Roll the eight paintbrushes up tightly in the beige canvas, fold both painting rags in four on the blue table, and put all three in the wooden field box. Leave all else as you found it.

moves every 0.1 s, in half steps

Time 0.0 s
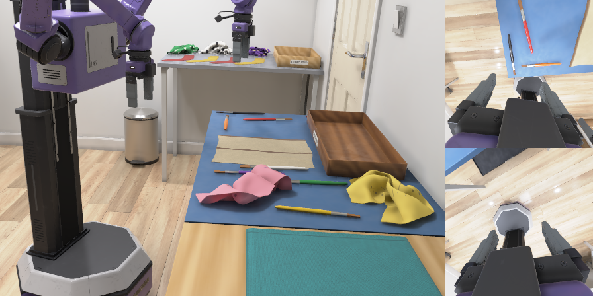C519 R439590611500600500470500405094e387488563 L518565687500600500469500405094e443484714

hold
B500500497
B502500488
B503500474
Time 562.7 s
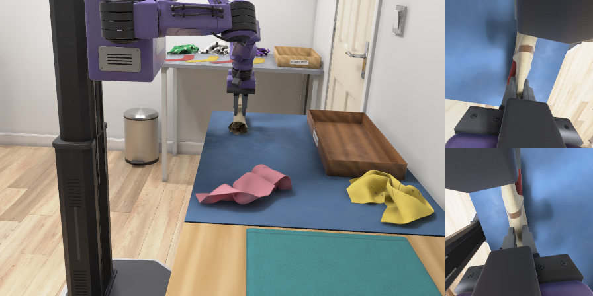C519 R518606645501599511600500496016e509521562 L519606673500599489400500504015e475491717

R494488487 L493488485500500500497
R493490485500500500497 L493488485
R493490485 L493490485500500500497
R492492488500500500497 L492492488
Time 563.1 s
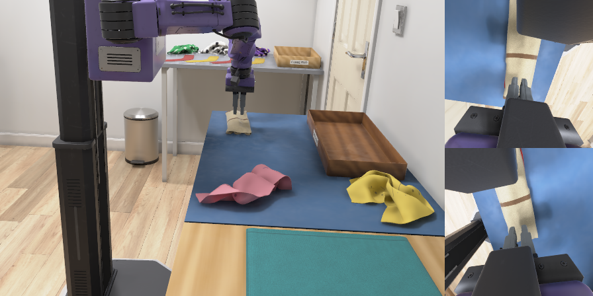C519 R516604643501599511600500496010e510518559 L518604671500599489400500504007e475489716

R495494491 L495494491500500500497
R498498494500500500497
hold
R500500500500500500497 L500500500
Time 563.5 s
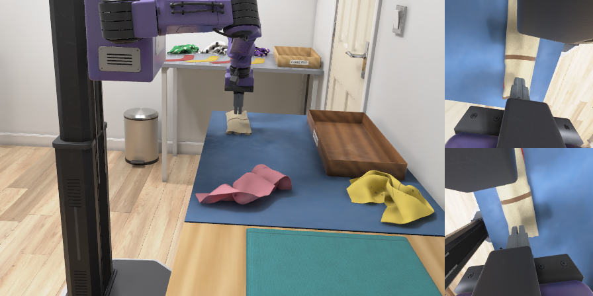C519 R516603642501599511600500496000e511517558 L517604670500599489400500504000e475488715

hold
R499498498501504502500 L500500503498496501500
R499498496503508503506 L500498503498492504506
R499498493505512506500 L500496506495488507500
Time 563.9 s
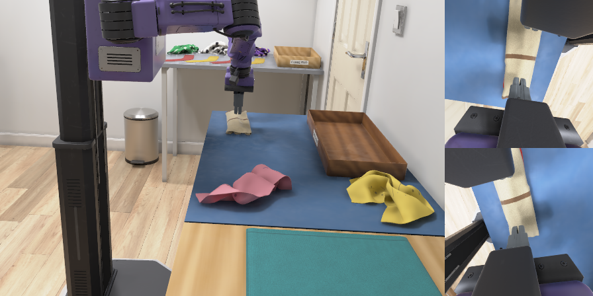C519 R516603642500599512600501493002e511517558 L517603671499599488400499502002e474488716

R499496490508518509505 L501496510492482509505
R498496486512524514500 L500496516491476514500
R500494482513530515505 L500496521488470516505
R499494480516532518500 L500494524487468519500
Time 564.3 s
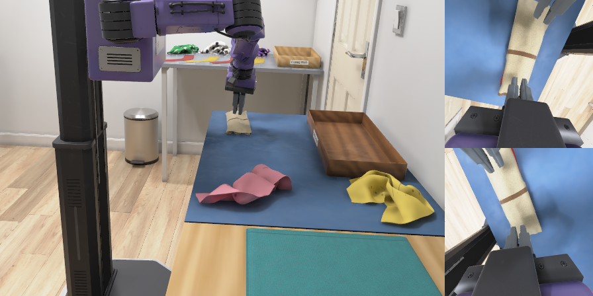C519 R516603640496598518598508482008e512517552 L517603673494598483401493490008e472490718

R499494480516534518500e509508447 L500494527486466520500
R497496479517536520500e508512442 L499496530486464520500e477526523
R497496479517536520505e505512442 L499496530486464520505e477528523
R496498477517536520500e503510439 L498498531486464520500
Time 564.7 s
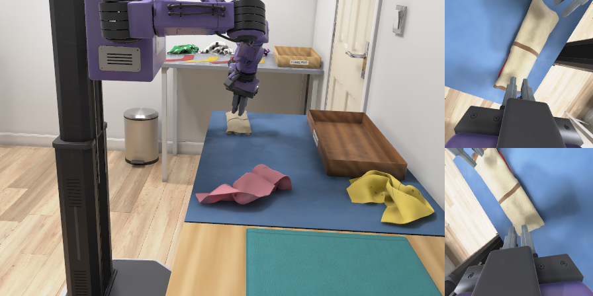C519 R516602636490595529591521463013e514518543 L517602678488595473406480471013e468494722

R497496479516536518500e501508441 L498496531486464520500
R497498479516536518500 L496498532486464520500
R499498480517536520505 L498498531486464520505
R496500480517536520500 L499498533484464522500
